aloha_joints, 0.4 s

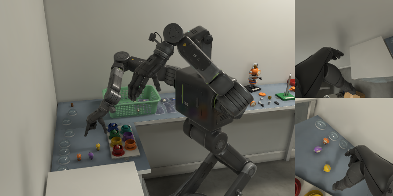R joints 109 59 -121 116 -130 64 -93, 489 -291 94, 0 0 -100, 96 -29 0, 65, tips 15 -8 124, 15 100 125, 6 44 74, -10 40 66, -21 39 60. L joints 129 36 -73 81 86 -105 44, 484 198 516, 0 0 -100, -100 0 0, 96, tips 15 12 123, 21 -106 124, 4 -106 125, -13 -107 122, -28 -104 102. Torso joints 272. Base. Camera 1013 1034 952, -49 -76 -42, -84 54 0
[2.244, 0.637, -1.276, 1.417, 1.505, -1.840, 0.771, 1.00, 0.015, 0.012, 0.123, 0.021, -0.106, 0.124, 0.004, -0.106, 0.125, -0.013, -0.107, 0.122, -0.028, -0.104, 0.102, 1.904, 1.036, -2.115, 2.032, -2.267, 1.117, -1.617, 0.68, 0.015, -0.008, 0.124, 0.015, 0.100, 0.125, 0.006, 0.044, 0.074, -0.010, 0.040, 0.066, -0.021, 0.039, 0.060, 0.272, 0.000, 0.000, 0.000]

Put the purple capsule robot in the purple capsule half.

[2.244, 0.637, -1.276, 1.417, 1.505, -1.840, 0.771, 1.00, 0.015, 0.012, 0.123, 0.021, -0.106, 0.124, 0.004, -0.106, 0.125, -0.013, -0.107, 0.122, -0.028, -0.104, 0.102, 1.929, 0.949, -2.128, 1.926, -2.169, 0.939, -1.851, 0.39, 0.016, 0.013, 0.109, 0.015, 0.082, 0.113, 0.006, 0.044, 0.074, -0.010, 0.040, 0.066, -0.021, 0.039, 0.059, 0.272, 0.000, 0.000, 0.000]
